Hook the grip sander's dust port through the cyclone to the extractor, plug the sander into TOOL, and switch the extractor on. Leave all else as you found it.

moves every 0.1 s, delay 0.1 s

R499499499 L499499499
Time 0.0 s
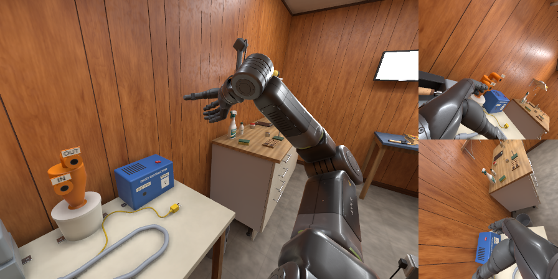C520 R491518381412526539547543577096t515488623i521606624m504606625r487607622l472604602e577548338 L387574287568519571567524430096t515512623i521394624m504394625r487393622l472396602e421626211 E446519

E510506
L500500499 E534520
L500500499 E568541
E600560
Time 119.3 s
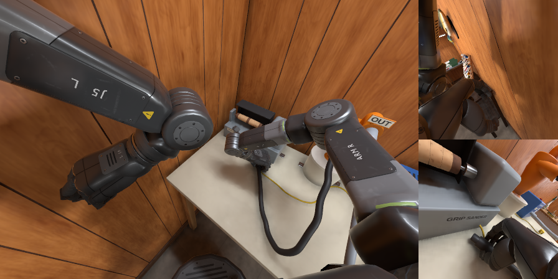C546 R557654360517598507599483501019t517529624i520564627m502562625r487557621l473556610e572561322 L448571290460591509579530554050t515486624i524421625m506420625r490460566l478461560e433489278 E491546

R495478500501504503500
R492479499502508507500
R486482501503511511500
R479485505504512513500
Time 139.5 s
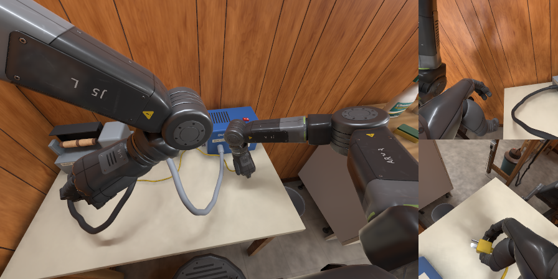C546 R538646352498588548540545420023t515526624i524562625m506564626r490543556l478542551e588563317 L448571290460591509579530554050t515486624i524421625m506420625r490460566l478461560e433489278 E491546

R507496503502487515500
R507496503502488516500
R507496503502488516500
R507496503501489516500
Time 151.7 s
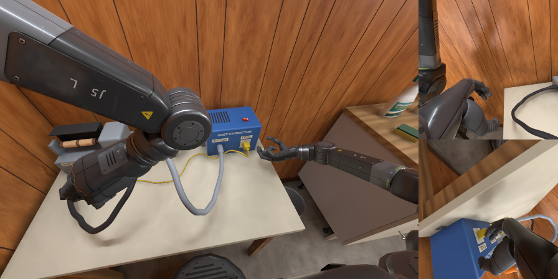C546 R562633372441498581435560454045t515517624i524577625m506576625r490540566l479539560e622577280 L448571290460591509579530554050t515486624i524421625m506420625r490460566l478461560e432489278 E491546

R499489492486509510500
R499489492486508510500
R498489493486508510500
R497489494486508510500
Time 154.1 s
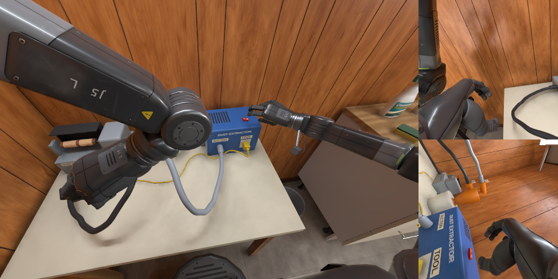C546 R546602385458559569424436509045t515517624i524577625m506576625r490540566l479539560e621568286 L448571290460591509579530554050t515486624i524421625m506420625r490460566l478461560e432489278 E491546

R490494516487504513500
R491498515487504513500
R492501514487504514500e489503514
R493505511488504513500
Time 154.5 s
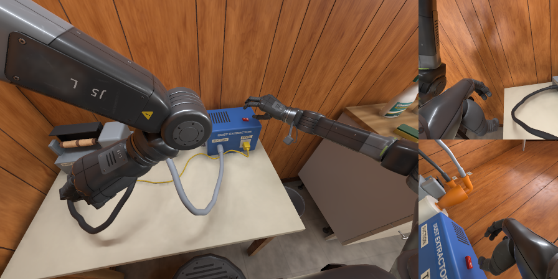C546 R542601391449562559439425526045t515517624i524577625m506576625r490540566l479539560e616569292 L448571290460591509579530554050t515486624i524421625m506420625r490460566l478461560e432489278 E491546

R494507509489503512500
R495508506491503511500
R497507503493502508500
R498505501496501504500
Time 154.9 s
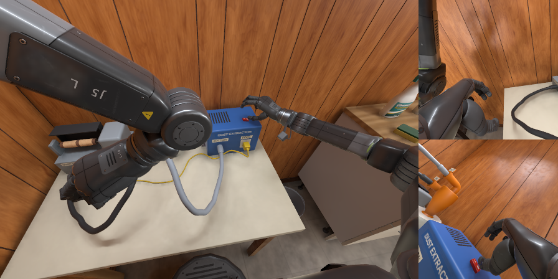C546 R540605394441562553452421539045t515517624i524577625m506576625r490540566l479539560e613572295 L448571290460591509579530554050t515486624i524421625m506420625r490460566l478461560e432489278 E491546

hold
hold
hold
Rt505502501i500504500
Rt530517499i501520499m500513503r500499505l500500501
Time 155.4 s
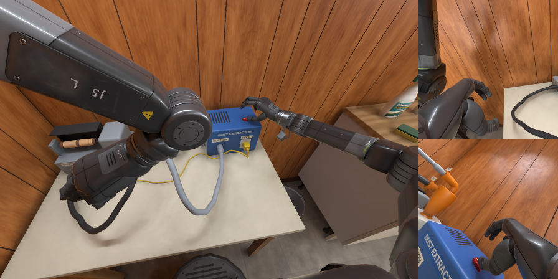C546 R540606394441562552453421540045t515517624i524577625m506576625r490540566l479539560e613572295 L448571290460591509579530554050t515486624i524421625m506420625r490460566l478461560e432489278 E491546

Rt550539486i502542491m500539501r498509535l500500514
Rt548558468i502554479m499561488r494551554l493523540
Rt521566456i502546474m498560476r493595532l483565537
Rt492554460i500522484r494595497l479578514
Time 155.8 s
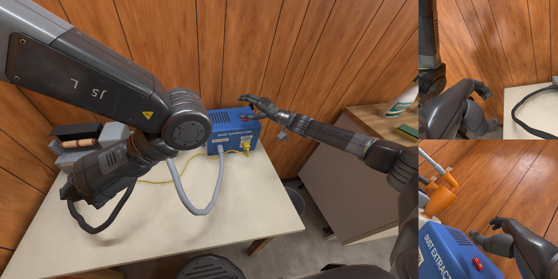C546 R540606394441562552453421540047t573572596i526633608m506636617r485585621l473559600e613572295 L448571290460591509579530554050t515486624i524421625m506420625r490460566l478461560e432489278 E491546

Rt488530477i500508492m499516487r498559477l486559490
Rt493508494i499498502m499503497r500517488l497520490
Rt499492506i494478518m499478515r500496503l500504496
Rt493477514i490443528m499430519r502456521l503480511
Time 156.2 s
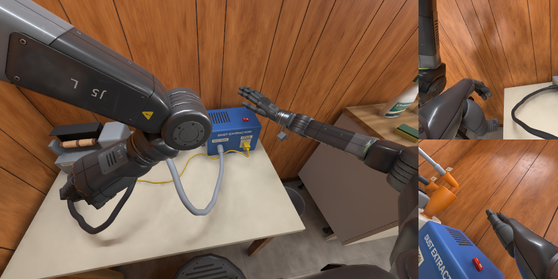C546 R540606394441562552453421540027t561600577i525635606m504647609r483640602l460615592e613572295 L448571290460591509579530554050t515486624i524421625m506420625r490460566l478461560e432489278 E491546

Rt481465512i493421521m501401487r505413503l510445508
Rt469457502i497431507m502419458r507411466l516426479
Rt470464494m502460455r506442449l514445459
Rt480477493i500487497m501491477r503482463l509477463
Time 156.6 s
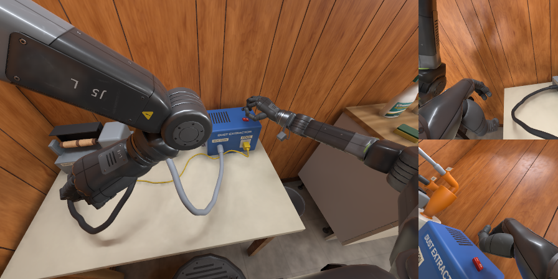C546 R540606394441562552453421540000t532556586i517554626m505545584r490542582l474541579e613572295 L448571290460591509579530554050t515486624i524421625m506420625r490460566l478461560e432489278 E491546

Rt491491497i500498500m501498493l504497485
Rt496497496i500498500m500500495r500500494l501500494
R499500498499500499500t497498498i500497499m500500496
R499502498497500497500t498498499i500497499
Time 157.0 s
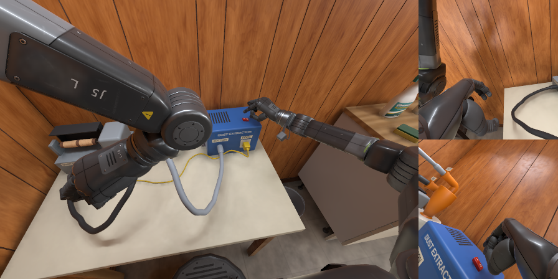C546 R540606394441562552453422540000t522546581i517550625m506544575r490540567l478539561e613572295 L448571290460591509579530554050t515486624i524421625m506420625r490460566l478461560e432489278 E491546

R499504498496500495500t499499500i500498500
R499507498494500493500
R499508498494500493500
R499506499495500494500
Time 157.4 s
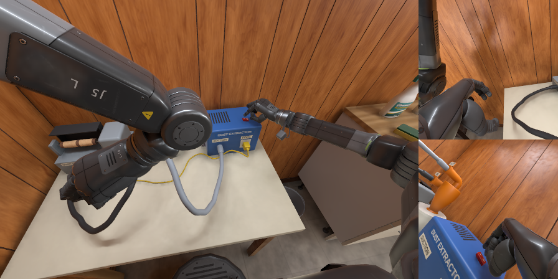C546 R540609394447571547447429546000t521544581i517547624m506543574r490540566l478539560e613568297 L448571290460591509579530554050t515486624i524421625m506420625r490460566l478461560e432489278 E491546

R499506499496500495500
R499506499
R499507498
R499506498
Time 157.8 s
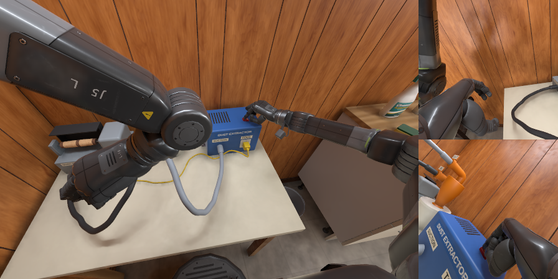C546 R540613393450574544444433549000t521544581i517547624m506543574r490540566l478539560e612567298 L448571290460591509579530554050t515486624i524421625m506420625r490460566l478461560e432489278 E491546

R500505499
R500503499
hold
hold
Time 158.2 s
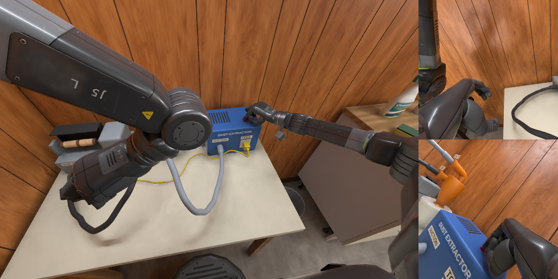C546 R541614393449574544444433548000t521544581i517548625m506543574r490540566l478539560e612567298 L448571290460591509579530554050t515486624i524421625m506420625r490460566l478461560e433489278 E491546

hold
hold
hold
hold
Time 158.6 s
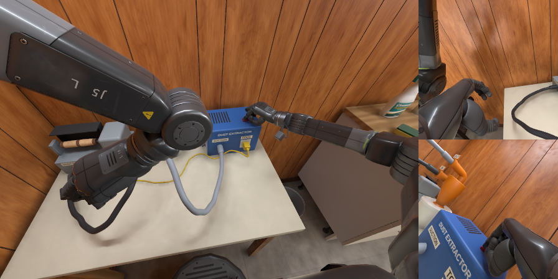C546 R540614393449574544444433548000t521544581i517548625m506543574r490540566l478539560e612567298 L448571290460591509579530554050t515486624i524421625m506420625r490460566l478461560e433489278 E491546

hold
hold
hold
hold
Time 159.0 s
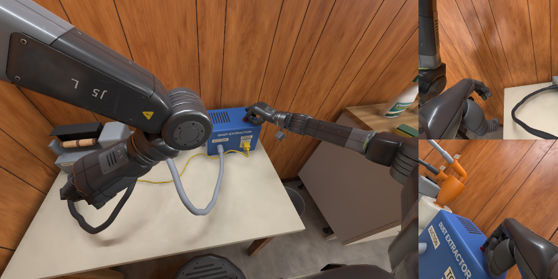C546 R540614393449574544444433548000t521544581i517548625m506543574r490540566l478539560e612567298 L448571290460591509579530554050t515486624i524421625m506420625r490460566l478461560e433489278 E491546

hold
hold
hold
hold
